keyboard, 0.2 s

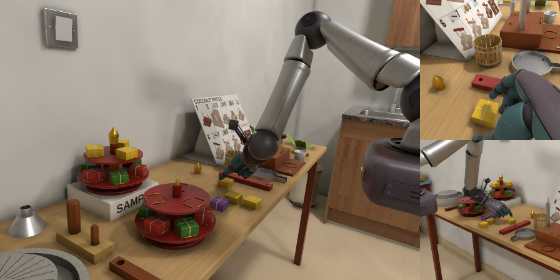R 82 338 896, -56 76 32, 50 0 87, 40, tips 15 9 125, 15 84 125, 6 43 74, -10 40 66, -21 39 59. Base. Camera 395, 2 25 97, 100 -7 0

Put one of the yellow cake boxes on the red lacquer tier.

> d3 f4 w7
